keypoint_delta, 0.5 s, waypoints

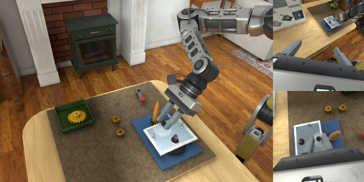R 113 532 484, -53 80 -30, -50 0 87, 29. L 455 345 250, -73 67 16, 25 4 97, 110. Base. Camera 601, 3 64 77, 100 -4 0

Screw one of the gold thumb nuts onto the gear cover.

R500480500 L500500500 B500500500
